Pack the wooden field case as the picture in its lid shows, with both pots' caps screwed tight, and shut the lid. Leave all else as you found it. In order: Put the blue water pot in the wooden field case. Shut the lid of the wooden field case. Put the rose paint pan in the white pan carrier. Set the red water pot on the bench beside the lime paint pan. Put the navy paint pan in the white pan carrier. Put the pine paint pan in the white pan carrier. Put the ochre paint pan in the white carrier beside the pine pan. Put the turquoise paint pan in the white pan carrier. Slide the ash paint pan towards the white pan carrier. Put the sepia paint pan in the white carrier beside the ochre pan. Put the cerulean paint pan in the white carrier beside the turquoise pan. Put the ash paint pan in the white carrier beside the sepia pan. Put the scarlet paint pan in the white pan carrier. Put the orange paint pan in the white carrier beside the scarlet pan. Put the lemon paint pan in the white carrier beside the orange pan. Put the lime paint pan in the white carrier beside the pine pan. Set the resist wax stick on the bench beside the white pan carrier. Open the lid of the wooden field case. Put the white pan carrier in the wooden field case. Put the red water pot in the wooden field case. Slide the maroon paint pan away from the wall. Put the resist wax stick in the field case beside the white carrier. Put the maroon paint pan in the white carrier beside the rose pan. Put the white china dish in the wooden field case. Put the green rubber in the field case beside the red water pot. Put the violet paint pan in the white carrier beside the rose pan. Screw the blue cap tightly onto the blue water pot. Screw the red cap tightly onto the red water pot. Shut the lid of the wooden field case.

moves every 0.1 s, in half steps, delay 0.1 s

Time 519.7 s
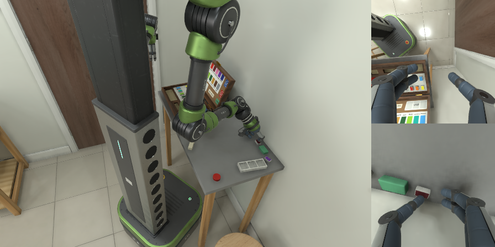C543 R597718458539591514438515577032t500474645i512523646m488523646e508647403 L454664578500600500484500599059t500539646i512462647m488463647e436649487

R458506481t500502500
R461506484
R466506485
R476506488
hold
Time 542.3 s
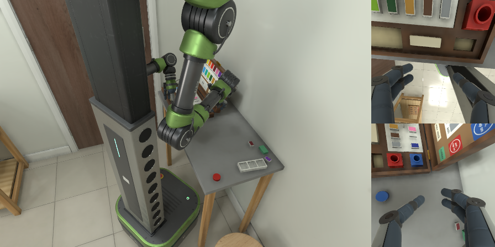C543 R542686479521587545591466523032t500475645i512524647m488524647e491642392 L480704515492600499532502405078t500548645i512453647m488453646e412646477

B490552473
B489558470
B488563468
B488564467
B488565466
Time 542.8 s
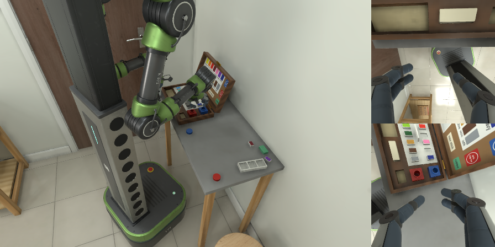C543 R518685487526587543593465513032t500475645i512524647m488524647e458642406 L460704529492600500521502402078t500548645i512453647m488453646e389646499

B489563467
B489559469
B490552473
B491544477
B493534482
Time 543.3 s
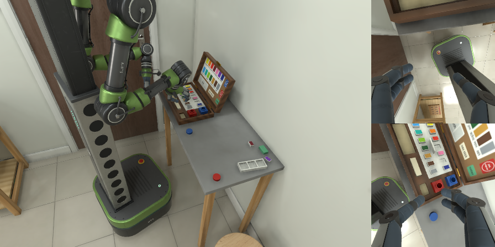C543 R496685497531587539594465503032t500475645i512524647m488524647e429642422 L444704545492600500511501401078t500548645i512453647m488453646e370646522

B495523488
B498512494
hold
hold
hold
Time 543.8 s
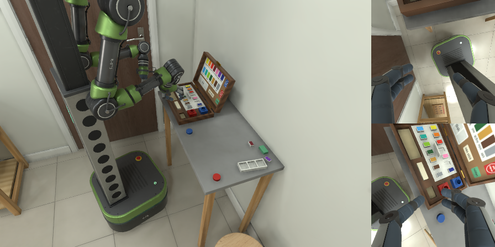C543 R493685498532587539594466501032t500475645i512524647m488524647e423642427 L441704548492600501508502400078t500548645i512453647m488453646e367646528

hold
hold
hold
hold
hold
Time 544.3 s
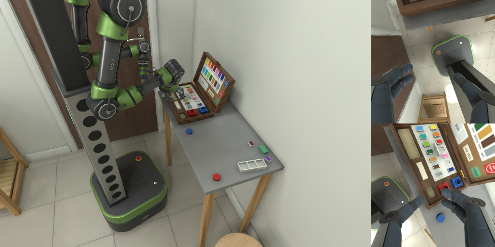C543 R492685499532587539594465501032t500475645i512524647m488524647e423642426 L441704548492600501508502400078t500548645i512453647m488453646e367646528

hold
hold
R498510499e500512500 L500510500e500512500
R498528499e500528500 L500528500e500528500
R498548499e500544500 L498548499e500544500
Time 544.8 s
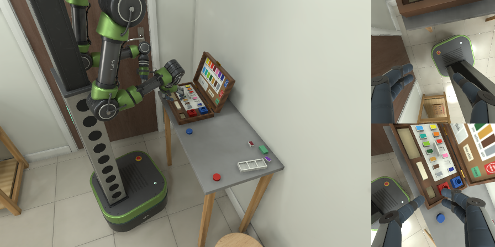C543 R493687498531587539594465501032t500475645i512524647m488524647e423643426 L441706548492600501508502400078t500548645i512453647m488453646e367647528

R500558500e500552500 L498558499e500552500
R500562500e500554500 L500562500e500554500
R500556500e500554500 L500556500e500554500
R500542500e502552501 L500542500e500552500
hold
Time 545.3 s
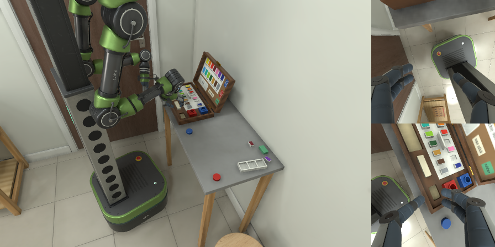C543 R493699498531587539594466501032t500475645i512524647m488524647e423654426 L441718548492600501508502400078t500548645i512453647m488453646e367658528

hold
hold
hold
R511502496509518505500
R526502492517536511500
R539502489520552520500
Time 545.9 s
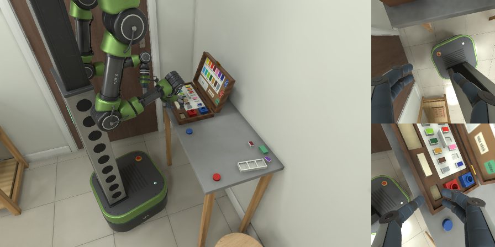C543 R494700498532586539594467495032t500475645i512524647m488524647e421656428 L441719548492600501508502400078t500548645i512453647m488453646e367660528

R545500487515560529500
R550500488507564536500
R553500488502564540500
R554500486499566540500
R554500486501566538500
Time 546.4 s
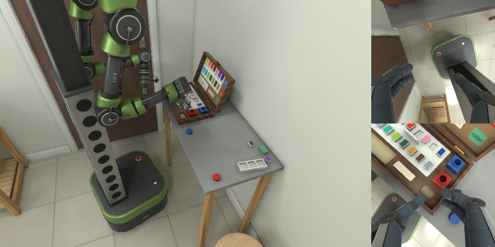C543 R504700496528590532587490452032t500475645i512524647m488524647e426659437 L441719548492600501508502400078t500548645i512453647m488453646e367660528

R555500484501570534500
R556500483502570530500
R557500481503572525500
R560500481502572524500
R562502479502574524500
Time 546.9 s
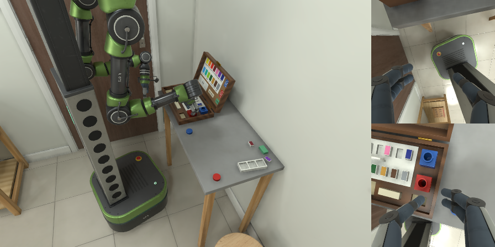C543 R516701492519596521552508415032t500475645i512524647m488524647e433662443 L441719548492600501508502400078t500548645i512453647m488453646e367660528

R563502478500574523500
R565500475500574520500
R568500474497574518500
R572500472498576516500
R572502469496576515500
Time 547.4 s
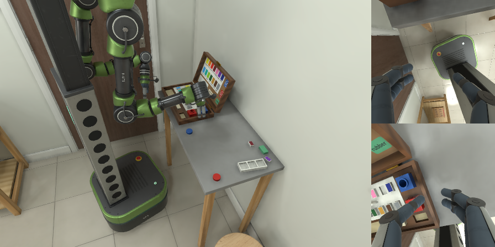C543 R530701487512599512499512401032t500475645i512524647m488524647e441663446 L441719548492600501508502400078t500548645i512453647m488453646e367660528

R576500468495576514500
R580500466493576512500
R586500460491576511500
R590502456491576511500
R599502447491576508500
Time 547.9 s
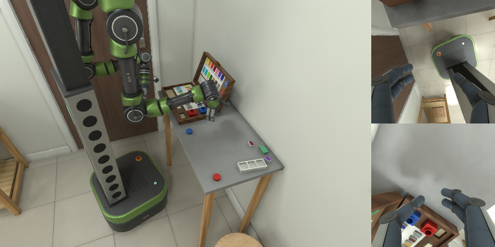C543 R547702479505600503445505417032t500475645i512524647m488524647e453664448 L441719548492600501508502400078t500548645i512453647m488453646e367660528

R607502441489574507500
R613502436489568504500
R615502433488562503500
R615504427489552501500
R613506423490542500500
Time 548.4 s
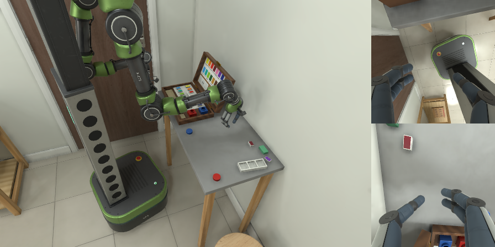C543 R570703466499600495411497455032t500475645i512524647m488524647e473661450 L441719548492600501508502400078t500548645i512453647m488453646e367660528

R610512420493530499500
R600518423494520501500
R574530441
R544538463498504499500 L497500500
R518532483
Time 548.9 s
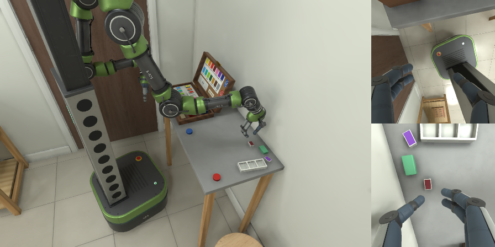C543 R591707451496600491404494472032t500475645i512524647m488524647e491655449 L442719548492600501508502400078t500548645i512453647m488453646e367660528

R505520494
hold
hold
hold
hold
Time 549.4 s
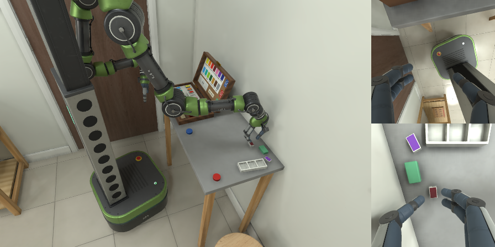C543 R593711450497600491404495472032t500475645i512524647m488524647e491655449 L441719548492600501508502400078t500548645i512453647m488453646e367660528

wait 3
R496496499
hold
R497498500
hold
hold
R496514502500502500500
R494530501
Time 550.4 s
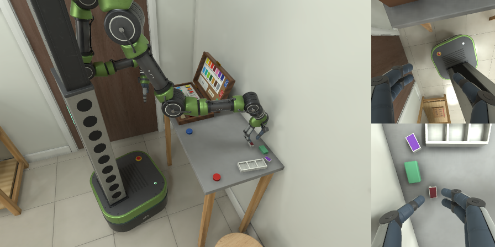C543 R593711450497600491404495472032t500475645i512524647m488524647e491655449 L441719548492600501508502400078t500548645i512453647m488453646e367660528

R494544501
R497544500t500504500i500496500m500495500
R497534500t500512500i500489500m500489500
R497522500t500503499i500498499m500497499
Rt500502500i500498500m500497500
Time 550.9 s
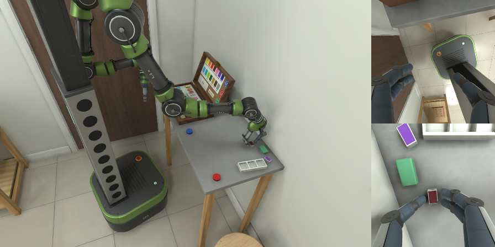C543 R593719450497600491404495473019t500482646i512518647m488518647e491655449 L441719548492600501508502400078t500548645i512453647m488453646e367660528

Rt500501500m500499500
Rt500505499i500496499m500496499
Rt500508497i500494498m500494498
Rt500508497i500493498m500493498
hold
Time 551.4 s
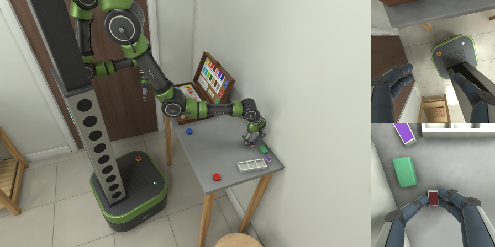C543 R592720450497600491404495473015t500484644i512517646m488516646e491655449 L441719548492600501508502400078t500548645i512453647m488453646e367660528

hold
R499468502
R492442504500498500500
R464434520500486500500
R427448539502472501500
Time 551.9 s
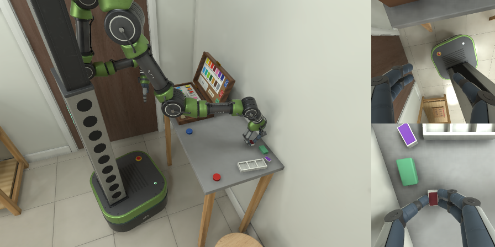C543 R592715451497600491404495472015t500484644i512516646m488515646e489656449 L441719548492600501508502400078t500548645i512453647m488453646e367660528

R398466560502460501500
R385476573502454501500
R382482581502450501500
R383486586503448502500
R387488590504448501500
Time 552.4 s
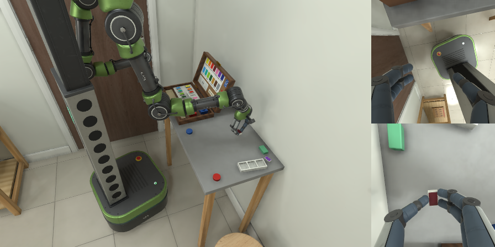C543 R571708464500600491416495445015t500484644i512516646m488515646e469662450 L441719548492600501508502400078t500548645i512453647m488453646e367660528

R391488595504446501500
R394488600502446501500
R399488604502446501500
R404488608502446501500
R409488611502446501500
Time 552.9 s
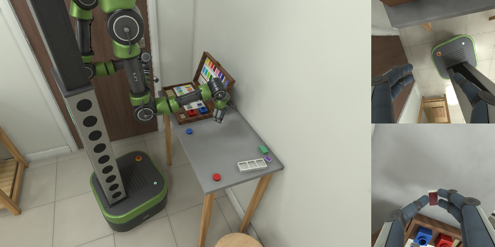C543 R549706485503600493444496417015t500484644i512516646m488515646e455664449 L441719548492600501508502400078t500548645i512453647m488453646e367660528

R415488616502446501500
R420488620502446501500
R426488625503444500500
R431488629503444500500
R438488632501446498500
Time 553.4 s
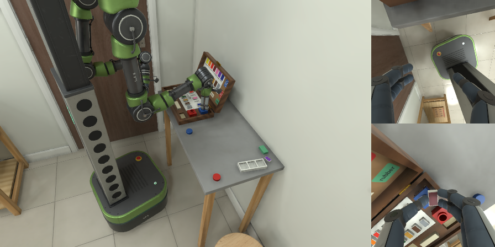C543 R532703510506600495480496402015t500484644i512516646m488515646e455664450 L441719548492600501508502400078t500548645i512453647m488453646e367660528

R443488633500446500500
R450488636500448500500
R455488637500448500500
R462496630500452500500
R469508615500458500500
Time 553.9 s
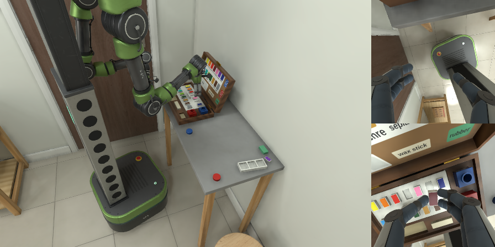C543 R521701538509600496519495402015t500484644i512516646m488515646e464662462 L441719548492600501508502400078t500548645i512453647m488453646e367660528

R478530577500472500500
R489544537
R495542509
R500526500
hold
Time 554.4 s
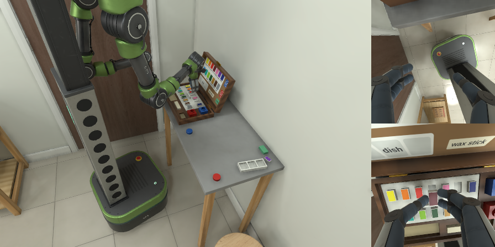C543 R518708551509600497534494406015t500484644i512516646m488515646e467660468 L441719548492600501508502400078t500548645i512453647m488453646e367660528

R498504499
hold
hold
R498498499
hold
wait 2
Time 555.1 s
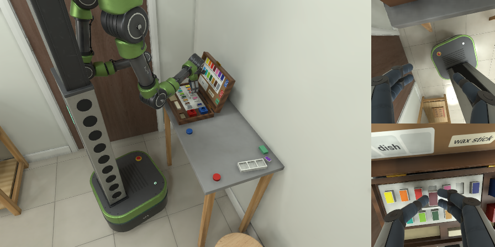C543 R518709551509600498534495406015t500484644i512516646m488515646e467660467 L441719548492600501508502400078t500548645i512453647m488453646e367660528

hold
hold
hold
R500500497
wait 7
R500508497500496500500
R500520497500492500500
R501528498
R501528498
R500522500
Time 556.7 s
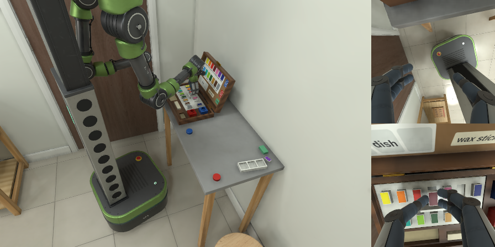C543 R518712551509600498537494407015t500484644i512516646m488515646e467660467 L441719548492600501508502400078t500548645i512453647m488453646e367660528

R498514499t500506498i500494498m500493497
hold
hold
hold
Rt500504499i500496499m500496499
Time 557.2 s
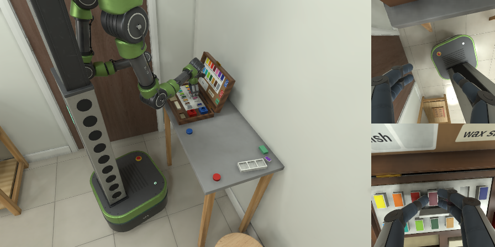C543 R518715551509600498537494407014t500484644i512516646m488515646e467660467 L441719548492600501508502400078t500548645i512453647m488453646e367660528

Rt500501500i500499500m500498500
Rt500499500i500501500m500501500
Rt500498500i500502500m500502500
hold
hold
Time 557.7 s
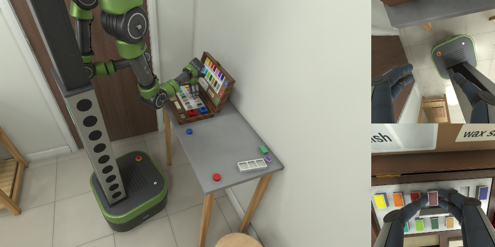C543 R518715551509600498537494407019t500482645i512518646m488517646e467660467 L441719548492600501508502400078t500548645i512453647m488453646e367660528

hold
Rm500501500
R500498497
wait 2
R500472497t500499500m500501500 L500474503503500490500
R502446491500502500500 L504448508507500475500
R512440461503512500500i500501500 L509430517511500456500
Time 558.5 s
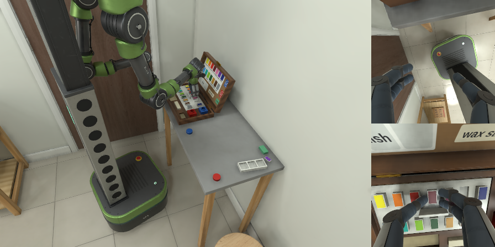C543 R519713550509600498537495407020t500481645i512518646m488518646e467660467 L442717549495600502508502400078t500548645i512453647m488453646e365660526

R523454424503526500500t500499500 L516426528515502441500
R534474390504536501500 L525426540520502432500
R541484372503542502500 L534430547521500433500
R546492366503546502500 L533440546518500448500
R548494366502546501500t500495500i500505500m500505500 L528454539511500466500
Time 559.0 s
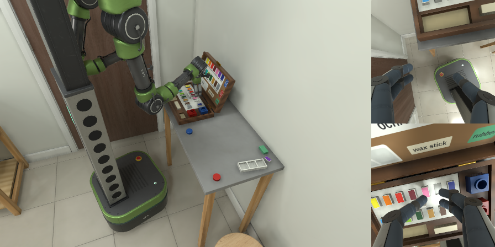C543 R525705532508600499517498401022t500480645i512519646m488519646e461663456 L447701556537592513510510401078t500548645i512453647m488453646e358654513

R552496368502546501500t500486500i500513500m500514500 L518472526506500482500
R552494368502546501500t500484500i500516500m500517500
R553494369503548500500
R553494369503548500500t500494500
R556494369502548501500
